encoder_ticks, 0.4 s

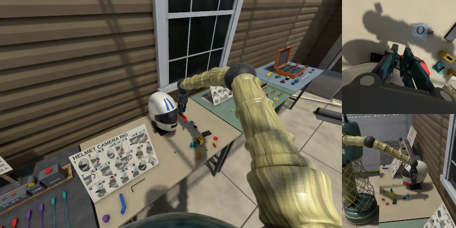R joints 102 24 35 58 131 59 87, 962 -333 986, 0 -1 -100, -95 -32 0, 16. Torso joints 826. Base. Head -15 40. Camera 132 -22 1684, 74 -19 -64, -26 -97 0
3214,2324,2451,2703,3537,2715,3038,16,826,0,0,2048,1880,2504

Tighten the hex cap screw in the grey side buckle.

3183,2337,2530,2682,3467,2748,2507,16,824,0,0,2048,1880,2504
